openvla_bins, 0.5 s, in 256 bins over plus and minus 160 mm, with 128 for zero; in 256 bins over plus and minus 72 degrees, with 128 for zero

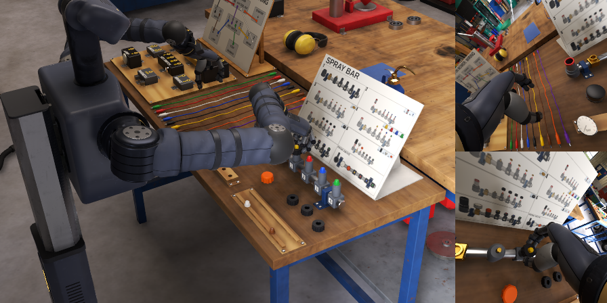R 207 -10 1877, 4 83 56, 100 -5 1, 26, tips 13 25 124, 23 67 125, 6 67 125, -10 40 58, -21 40 52. L -58 -227 2032, 5 83 55, -79 37 -48, 60, tips 15 -9 124, 24 -84 125, 6 -85 126, -10 -40 66, -21 -39 60. Base. Camera 1985, -5 -83 -55

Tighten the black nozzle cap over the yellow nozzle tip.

127 128 128 132 191 169 34 126 114 132 128 133 129 128 133 130 128 127 128 128 129 128 128 128 128 128 128 128 160 128 128 128 128 128 128 128 128 128 128 128 128 128 128 128 128 128 128
